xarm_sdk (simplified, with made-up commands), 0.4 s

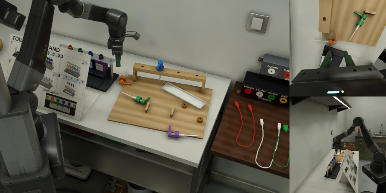R 354 -446 1004, 0 0 -100, -97 25 0, 40. Base. Camera -1066 -189 2095, 71 -19 -67, -25 -97 1
arm.set_servo_cartesian([354.0, -445.6, 1003.9, -179.9, 0.2, -104.6])
arm.set_gripper_position(312)
base.move(0.0, 0.0, 0.0)

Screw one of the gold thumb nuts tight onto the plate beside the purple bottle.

arm.set_servo_cartesian([265.9, -525.4, 988.0, -179.9, 0.0, -90.3])
base.move(0.0, -0.1, 0.0)
